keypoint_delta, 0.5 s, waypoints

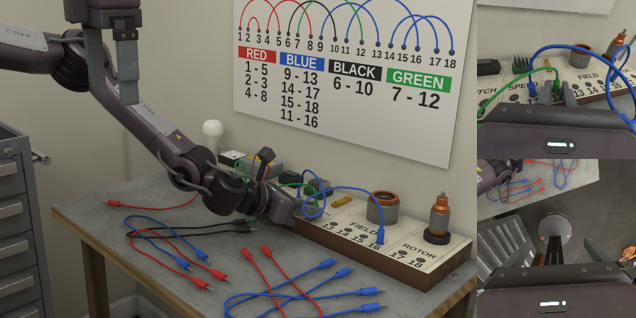R -156 133 633, 0 100 0, 52 0 -85, 110. L 151 454 956, 85 34 41, 43 0 -90, 22. Base. Camera 512, 0 34 94, 100 0 0

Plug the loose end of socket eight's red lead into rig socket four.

R500500500500500500500500500 L473476489496509501496507501 B500500500
